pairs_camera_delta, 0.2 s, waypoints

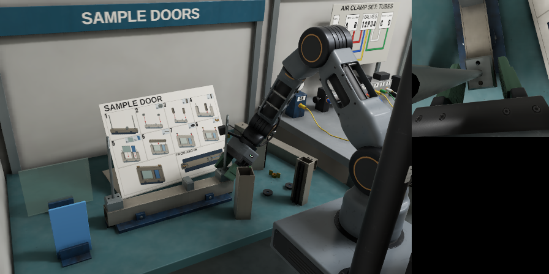R 61 106 1176, -62 78 3, -46 -40 79, 51. Base. Camera 1453, 3 -90 -44

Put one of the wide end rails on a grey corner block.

position x=+11 y=-18 z=-9 rotation rx=+0.0 ry=+0.5 rz=+0.2 grip=+15
